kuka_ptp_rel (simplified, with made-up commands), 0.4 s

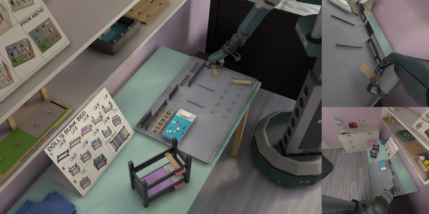R joints -84 69 88 -15 -8, 111 616 44, 8 1 -100, -1 100 1, 8, tips 18 29 107, 18 62 108, 6 43 68. Torso joints 757. Base. Camera -1461 992 1508, 66 -3 -75, -5 -100 -1

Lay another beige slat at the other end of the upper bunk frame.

PTP_REL {A1 0.00, A2 -11.67, A3 6.87, A4 4.80, A5 0.00}
GRIP(0.0)
SET_middle({middle_x 0.0, middle_y 0.1, middle_z -4.6})
